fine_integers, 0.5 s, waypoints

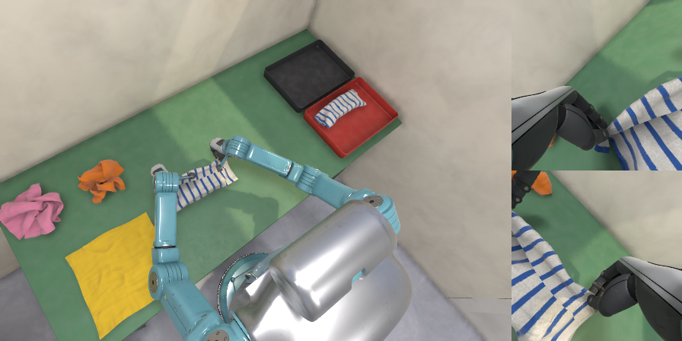R 566 -118 872, -10 0 -99, 99 0 -10, 0, tips 16 41 122, 21 55 124, 4 55 124. L 595 108 877, -10 -1 -99, -99 0 10, 0, tips 15 -32 123, 21 -44 123, 4 -44 124. Base. Camera 163 191 1939, 23 -34 -91, -62 -77 13
56632,-11831,87189,-21720,-21657,1138,0,1596,4099,12187,2084,5479,12390,411,5501,12403,59500,10815,87668,21650,-21679,-1034,0,1526,-3177,12344,2086,-4415,12341,418,-4377,12392,0,0,0

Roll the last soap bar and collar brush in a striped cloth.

58587,-11934,85909,-21741,-21684,1073,0,1602,4280,12121,2071,5279,12321,410,5485,12399,60947,10795,86030,21679,-21720,-998,29,1558,-3651,12283,2052,-4120,12243,420,-4394,12372,0,-7,-1
